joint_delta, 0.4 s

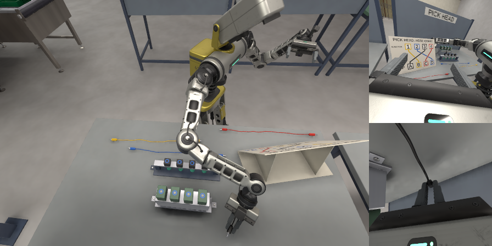R joints 57 66 -66 77 -145 87 -79, 465 -604 73, 5 -69 -72, 100 5 2, 15. L joints 18 39 23 117 -58 86 -37, 366 223 335, 20 -98 -7, -98 -20 -1, 110. Torso joints 466. Base. Camera 387 -743 842, -39 45 -80, 79 61 -5

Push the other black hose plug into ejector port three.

R505619583652548588783485 L500500500500500500500500 B500500500
